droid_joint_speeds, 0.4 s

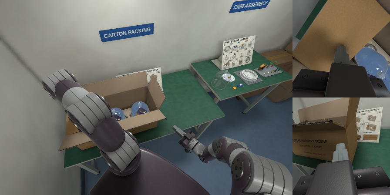R joints -14 60 70 45 -62 -84 5, 402 100 277, 25 97 -7, 97 -25 -1, 0. L joints 84 38 40 73 -1 16 1, 108 659 296, 2 22 -97, 99 -10 -1, 0. Torso joints 908. Base. Head 35 52. Camera 3 47 1056, 50 35 -79, 57 -82 0

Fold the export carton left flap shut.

[0.00, 0.00, 0.00, 0.00, 0.00, 0.00, 0.00, 1.00, 0.00, 0.11, -0.01, -0.07, 0.06, 0.01, -0.06, 0.99, 0.000, 0.000, 0.000, 0.000, 0.00, 0.00]
